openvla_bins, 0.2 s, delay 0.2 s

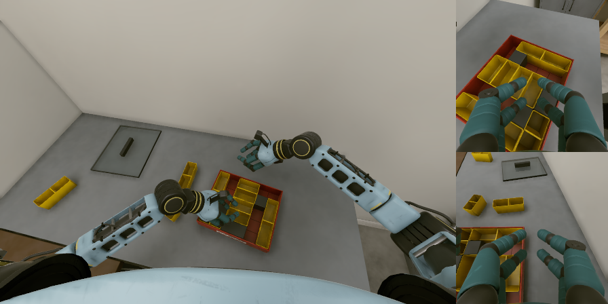R 63 18 650, -68 17 71, 36 -77 53, 16, tips 19 -16 131, 19 16 131, -19 16 131, -19 -16 131. L 9 190 586, 69 36 63, 10 82 -57, 15, tips 19 16 131, 19 -16 131, -19 -16 131, -19 16 131. Base. Head 3 56. Camera 707, 0 -56 -83

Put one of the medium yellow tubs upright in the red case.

104 131 132 129 126 125 36 128 128 128 128 128 128 128 128 128 128 128 128 97 124 132 129 112 104 35 128 128 128 128 128 128 128 128 128 128 128 128 128 128 128 128 128
